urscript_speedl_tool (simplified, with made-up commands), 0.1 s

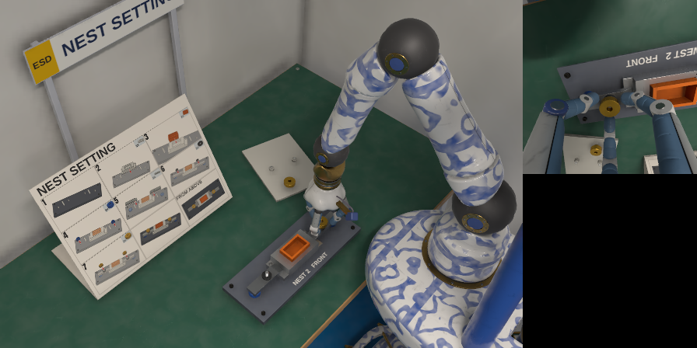R 139 1153 867, -1 100 1, -99 -1 -10, 37, tips 0 -26 147, 23 13 147, -23 13 147. Base. Camera 1214, 0 75 66, 100 0 0

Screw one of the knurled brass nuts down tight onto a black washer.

speedl(in_tool([0.000, 0.000, 0.000, -0.04, 0.01, -2.01]), a=5)
rq_move(188)
set_thumb([0.000, 0.000, 0.000])
set_index([0.000, 0.000, 0.000])
set_middle([0.000, 0.000, 0.000])
set_base([0.000, 0.000, 0.00])
